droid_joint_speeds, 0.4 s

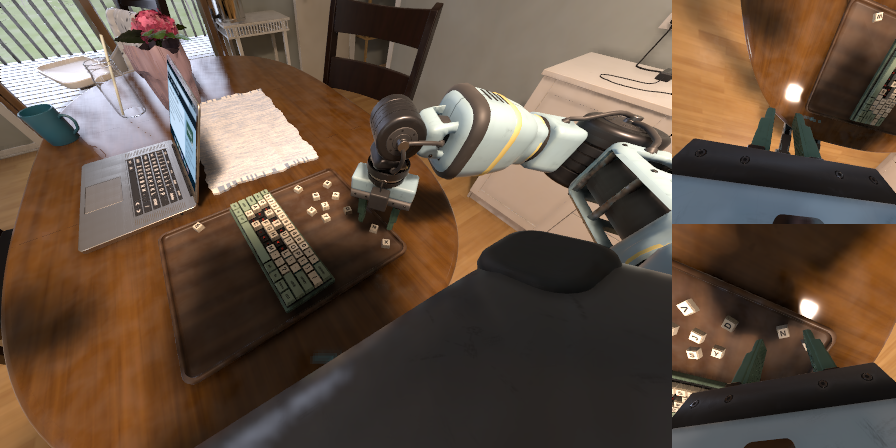R joints 108 58 -74 123 -95 97 -66, 436 -260 50, -1 0 -100, -77 -64 0, 53. L joints 153 57 -88 118 -62 106 -108, 406 263 259, -1 0 -100, 12 -99 0, 25. Torso joints 302. Base. Camera 211 -36 430, 53 -29 -79, -48 -88 0

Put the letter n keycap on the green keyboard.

[-0.02, 0.00, -0.01, -0.01, -0.03, -0.02, -0.01, 0.80, 0.00, 0.00, 0.00, 0.00, 0.00, 0.00, 0.00, 0.77, 0.000, 0.000, 0.000, 0.000]
